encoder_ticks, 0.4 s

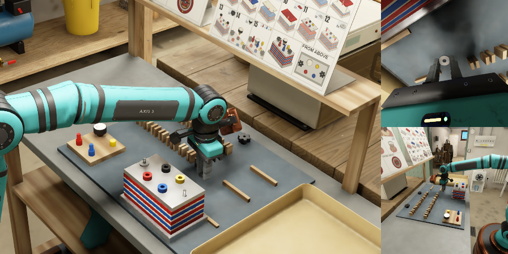R joints 15 7 98 0 73 0, 709 -176 56, 3 -1 -100, 26 96 0, 23. Base. Camera -331 -1087 1146, 60 56 -56, 71 -71 5
2222,2130,3164,2050,2874,2048,23,0,0,2048

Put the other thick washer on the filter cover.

2282,2042,3155,2050,2930,2057,19,0,0,2048
